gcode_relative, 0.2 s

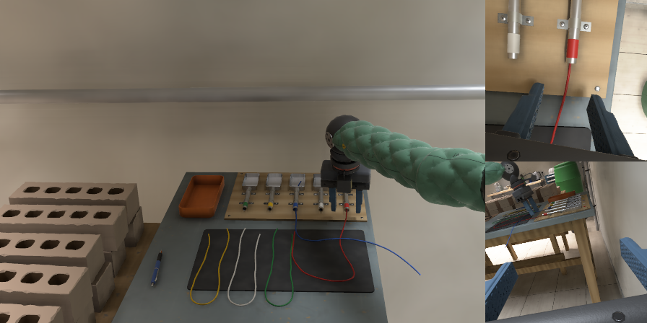R 474 -50 931, 56 83 -7, 83 -56 -3, 110. L 677 563 862, 16 -17 -97, -73 -68 0, 48. Camera -309 1452 1544, 79 -48 -39, -54 -84 -5

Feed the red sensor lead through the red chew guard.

T1 G91 G1 X-0.9 Y0.0 Z0.5
T2 G91 G1 X-9.2 Y8.2 Z3.7 A-1.5 B-1.0 C0.0 S47.6
